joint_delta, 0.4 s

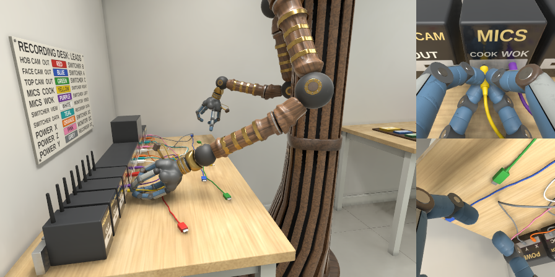R joints -7 -20 18 120 10 -77 -39, 497 -333 130, 42 0 -91, 78 50 37, 32, tips 0 -26 162, 146 0 158, 0 26 163, -145 0 158. L joints -40 -32 33 89 -75 -21 -120, 523 492 40, 85 34 -41, 53 -54 65, 6, tips 0 13 178, 15 0 175, 1 -13 178, -11 1 178. Torso joints 601. Base. Camera 40 1211 436, 26 -93 -25, -96 -27 -3

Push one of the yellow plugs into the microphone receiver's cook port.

R500501500500499500500500t500500500i500500500m500500500r500500500 L490509517491511508487494t500486492i485500491m499523485r520499487
